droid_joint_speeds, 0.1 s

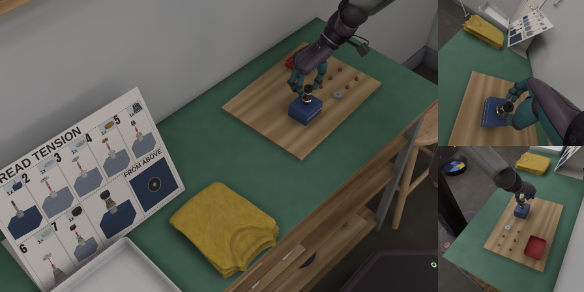R joints 32 60 29 94 26 29 -108, 551 21 112, 0 0 -100, 38 93 0, 30, tips 15 24 124, 24 69 125, 6 69 125, -10 40 62, -22 39 56. Torso joints 802. Base. Camera -57 991 1186, 45 -46 -76, -72 -69 0

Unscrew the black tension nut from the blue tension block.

[0.37, 0.11, 0.71, 0.64, 0.71, -1.96, 0.70, 0.69, 0.000, 0.000, 0.000, 0.000, 0.000, 0.000, 0.000, 0.000, 0.000, 0.000, 0.000, 0.000, 0.000, 0.000, 0.000, 0.000, 0.000, 0.000, 0.00]
